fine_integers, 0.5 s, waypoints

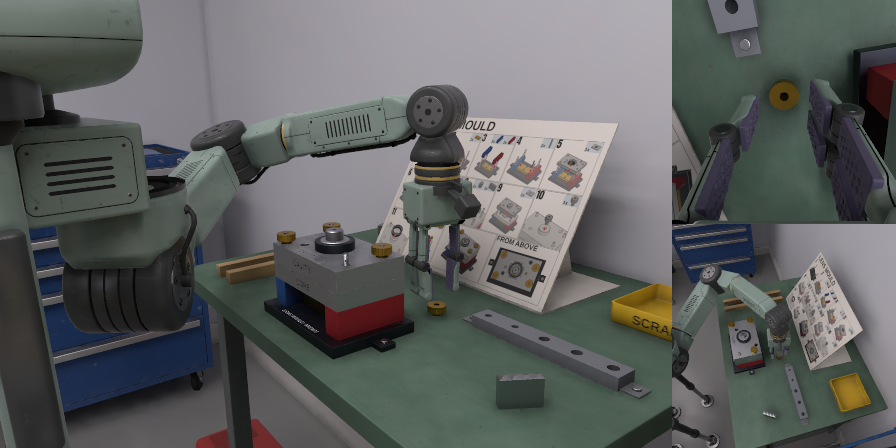R 639 -54 902, 0 0 -100, -98 22 0, 40. Base. Camera 76 -605 1188, 56 79 -24, 81 -58 -4
63861,-5394,90201,-19622,24509,-33,4017,0,0,0

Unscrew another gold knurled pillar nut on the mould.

62892,-5414,99037,-5125,30982,45,4020,-2,17,1
